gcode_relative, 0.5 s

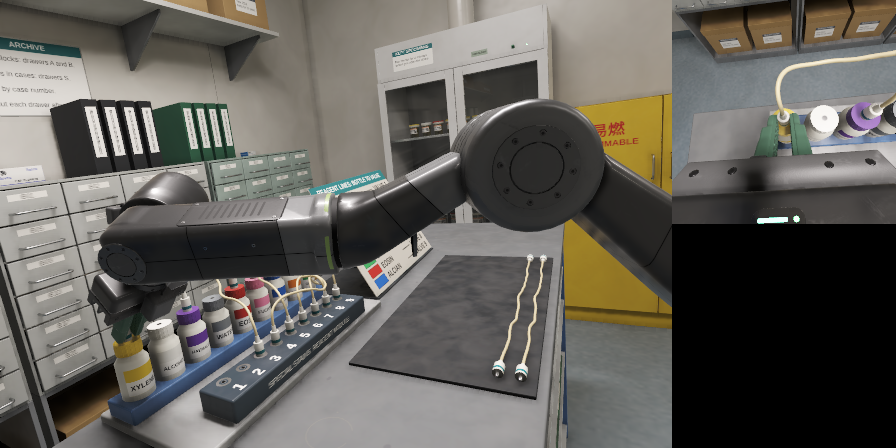R 885 239 143, 67 0 -74, 0 -100 0, 14. Base. Camera 331 519 356, 53 -82 -19, -85 -52 -13

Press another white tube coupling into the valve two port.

G91 G1 X-6.7 Y-0.7 Z5.2 A0.0 B0.0 C0.0 S28.6
